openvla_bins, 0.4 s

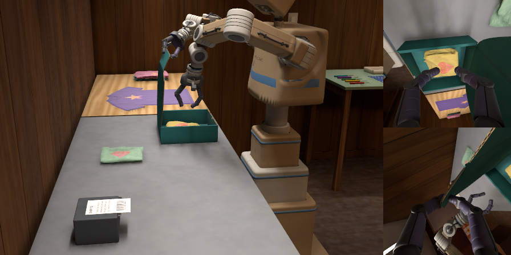R -113 -325 1847, -43 59 -68, 55 77 33, 1, tips 0 -8 147, 0 9 146. L -17 -96 1745, -18 80 57, -98 -10 -17, 30, tips 0 23 146, 0 -23 146. Base. Camera 628, 0 -95 -32

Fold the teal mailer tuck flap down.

133 135 131 123 116 161 0 128 128 128 128 128 128 128 128 128 128 128 128 61 128 128 128 128 128 128 128 128 128
